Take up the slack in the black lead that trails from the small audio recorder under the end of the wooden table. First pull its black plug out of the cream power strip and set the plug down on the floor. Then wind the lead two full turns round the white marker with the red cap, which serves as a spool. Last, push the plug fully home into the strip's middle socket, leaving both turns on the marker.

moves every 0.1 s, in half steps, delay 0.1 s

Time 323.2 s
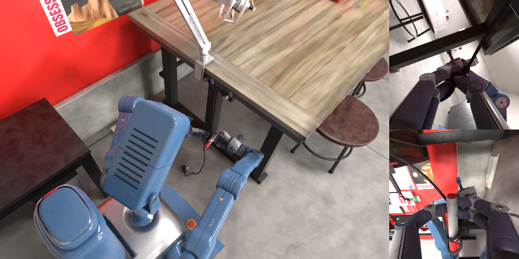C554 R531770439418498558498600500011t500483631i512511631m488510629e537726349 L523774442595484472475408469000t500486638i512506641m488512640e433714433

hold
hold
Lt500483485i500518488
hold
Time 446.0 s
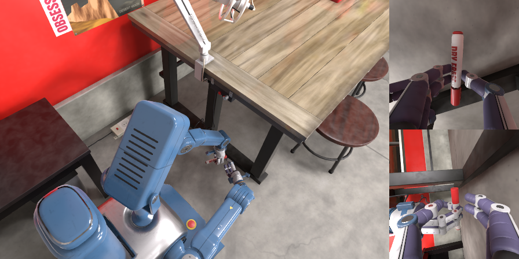C554 R556836433466517593504599484039t500471645i512528646m488528646e549756347 L542839439499600500470500595011t500518645i512490646m488491647e488730401

R495498504
hold
hold
hold
R495500509500500497500t500504500i500495500m500495500
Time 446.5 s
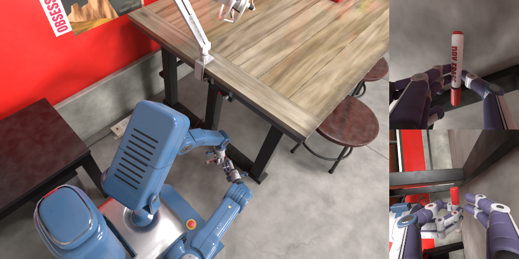C554 R555837434466517593505599484039t500471645i512528646m488528646e548756347 L542839439499600500470500595011t500518645i512490646m488491647e488730401

R491502518501500496500
R490502523
R491502521502500497500t500502500
R491504521501500496500t500509498i500493498m500494498
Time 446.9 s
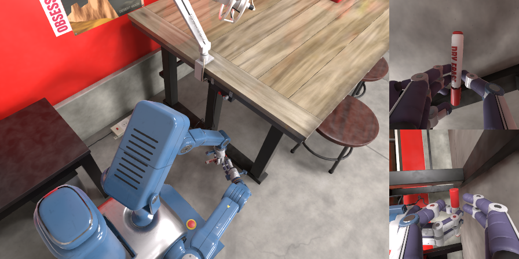C554 R554837438466517593506599484032t500475645i512524646m488523646e547758348 L542839439499600500470500595011t500518645i512490646m488491647e488730401

R491502518501500496500t500502500i500498500m500498500
R493500515t500508498i500493499m500493499
R495500509501502498500t500497501i500503501m500502501
Rm500503501
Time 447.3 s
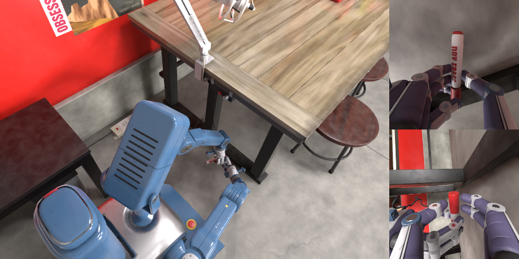C554 R552839442467517593509598485020t500481644i512519646m488519646e544761349 L542839439499600500470500595011t500518645i512490646m488491647e488730401

hold
hold
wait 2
R497496500t500504500i500495500m500495500
hold
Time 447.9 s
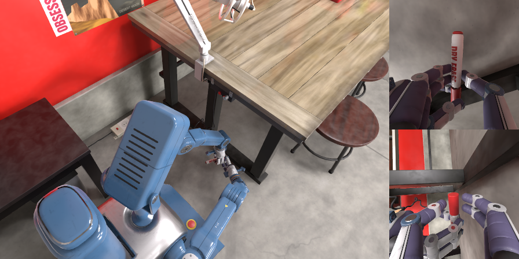C554 R552839442467517593509598485028t500477645i512522646m488522647e544761349 L542839439499600500470500595011t500518645i512490646m488491647e488730401

Rm500495500
Rt500504500i500495500m500495500
Rt500504500i500495500m500495500
Rm500495500
